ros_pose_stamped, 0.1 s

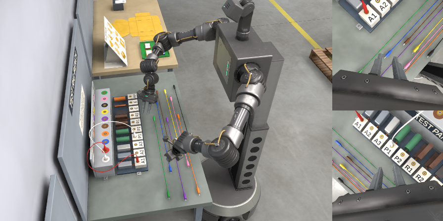R 561 -78 182, 25 35 -90, 81 -59 0, 26. L 460 269 144, 23 -37 -90, -85 -52 0, 26. Base. Camera 620 1331 1494, -10 -73 -68, -99 15 -2
right_pose: {position: {x: 0.5608, y: -0.0780, z: 0.1823}, orientation: {x: -0.870, y: -0.442, z: -0.194, w: 0.100}}
right_gripper: {position: 0.0262}
left_pose: {position: {x: 0.4602, y: 0.2691, z: 0.1441}, orientation: {x: 0.851, y: -0.476, z: 0.194, w: 0.109}}
left_gripper: {position: 0.0260}
base: {forward: 0.0000, left: 0.0000, turn_left: 0.000}

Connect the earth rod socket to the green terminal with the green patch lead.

right_pose: {position: {x: 0.5529, y: -0.0879, z: 0.1790}, orientation: {x: -0.863, y: -0.470, z: -0.162, w: 0.089}}
left_pose: {position: {x: 0.4602, y: 0.2815, z: 0.1438}, orientation: {x: 0.846, y: -0.499, z: 0.163, w: 0.093}}
base: {forward: -0.0001, left: 0.0000, turn_left: 0.000}
